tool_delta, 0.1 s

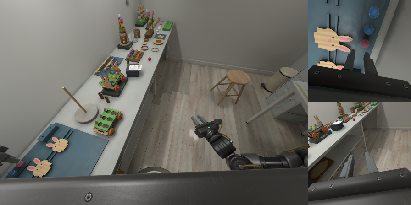R 249 602 327, -28 34 90, 96 0 30, 30. L -727 656 110, 1 100 0, -95 1 30, 24. Base. Camera 751, 0 81 59, 100 0 0

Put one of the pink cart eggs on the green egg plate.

R500500500 L515513511499499500500 B500500500
